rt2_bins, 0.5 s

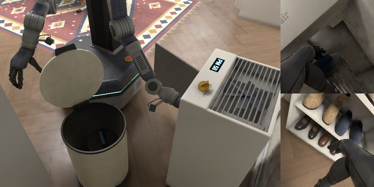R 427 11 393, 0 0 -100, 100 0 0, 96, tips 15 -12 123, 21 106 124, 4 106 125, -13 107 122, -28 104 102. L 213 718 325, 1 67 -75, 4 -75 -66, 96, tips 16 11 123, 21 -114 120, 3 -106 125, -13 -107 120, -28 -101 104. Camera 851 824 1076, -61 -37 -70, -53 85 1

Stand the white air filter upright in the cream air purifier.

0 128 128 128 128 128 128 0 128 128 128 128 128 128 128 128 128 128 128 128 128 128 128 128 114 128 128 128 128 0 127 137 121 128 126 127 128 117 120 128 121 122 128 120 121
